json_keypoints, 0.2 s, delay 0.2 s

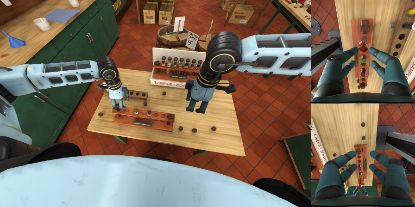R 358 -99 312, 0 0 -100, -100 2 0, 30, tips 19 -23 131, 19 23 131, -19 23 131, -19 -23 131. L 390 232 182, -5 -1 -100, 100 2 -5, 20, tips 19 19 131, 19 -17 132, -19 -26 131, -19 26 131. Base. Head 9 59. Camera 120 11 686, 50 8 -86, 16 -99 0
{"right": {"points": [358.0, -99.1, 431.9, 383.2, -99.7, 312.0, 333.1, -98.9, 311.9], "thumb": [18.5, -23.1, 130.9], "index": [18.6, 23.2, 131.1], "middle": [-18.6, 23.0, 131.2], "ring": [-18.6, -22.8, 131.0]}, "left": {"points": [396.2, 232.7, 302.3, 410.2, 232.3, 181.4, 370.5, 231.7, 183.4], "thumb": [18.6, 18.5, 130.7], "index": [18.6, -17.4, 131.9], "middle": [-18.6, -26.2, 130.9], "ring": [-18.6, 26.3, 131.1]}, "base": [0.0, 0.0, 0.000], "head": [0.158, 1.037]}

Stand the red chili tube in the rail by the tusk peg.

{"right": {"points": [358.2, -99.0, 431.9, 383.1, -99.7, 311.9, 333.5, -98.9, 311.9], "thumb": [18.5, -22.9, 130.9], "index": [18.6, 23.6, 131.3], "middle": [-18.6, 22.4, 130.4], "ring": [-18.6, -22.4, 130.4]}, "left": {"points": [396.7, 232.8, 254.4, 403.7, 232.3, 134.0, 378.8, 231.9, 135.1], "thumb": [18.6, 11.3, 128.4], "index": [18.6, -6.2, 128.4], "middle": [-18.6, -26.5, 130.9], "ring": [-18.6, 26.4, 131.0]}, "base": [-0.1, 0.2, 0.000], "head": [0.160, 1.037]}
